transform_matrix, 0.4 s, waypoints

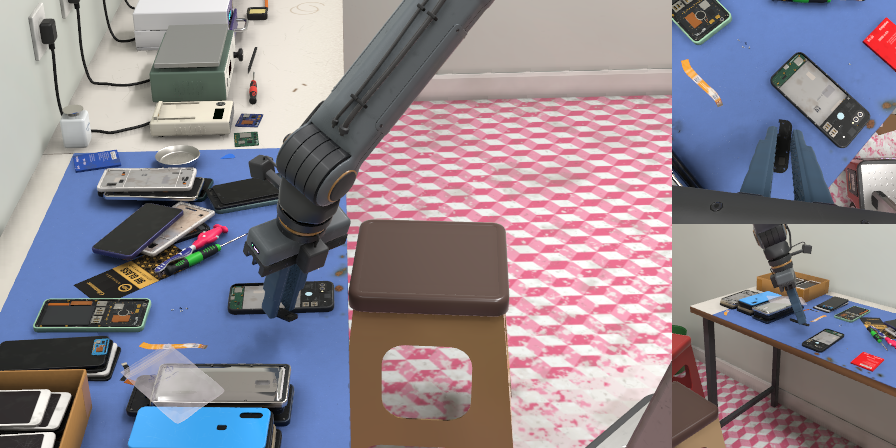R 397 654 52, 39 -6 -92, -15 -99 1, 17. Camera -569 1478 892, 62 -61 -49, -71 -71 -3
matrix: 0.910 -0.150 0.388 0.397 -0.135 -0.989 -0.065 0.654 0.393 0.006 -0.920 0.052; gripper: 0.017

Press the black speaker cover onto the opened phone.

matrix: 0.876 0.415 0.248 0.425 0.400 -0.910 0.110 0.655 0.271 0.003 -0.963 0.056; gripper: 0.013
